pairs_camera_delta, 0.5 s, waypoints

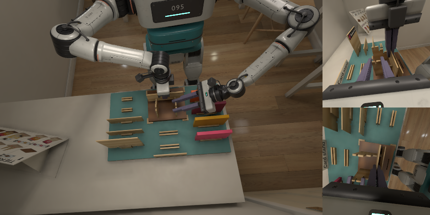R 16 -56 853, 8 37 93, -6 -93 37, 3. L 64 -8 812, -84 25 48, -6 -92 38, 33. Base. Camera 888, -8 -37 -93

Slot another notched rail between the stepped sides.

R: position x=+1 y=+3 z=+7 rotation rx=-0.1 ry=+0.0 rz=+0.0 grip=-3 | L: position x=+0 y=+0 z=+0 grip=-33 | base forward=+0 left=+0 turn_left=+0.0
